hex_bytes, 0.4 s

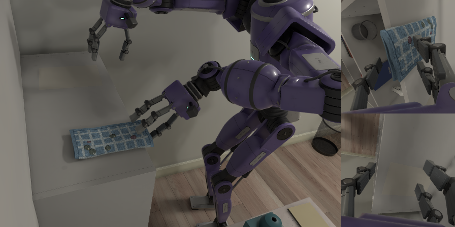R -146 457 880, -21 97 -9, -89 -23 -40, 89. L 4 576 666, -70 64 -31, -59 -76 -26, 70. Camera 1646, 8 61 79, 99 -13 0

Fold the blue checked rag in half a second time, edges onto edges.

8008008008008008004C88478348328008008009C7
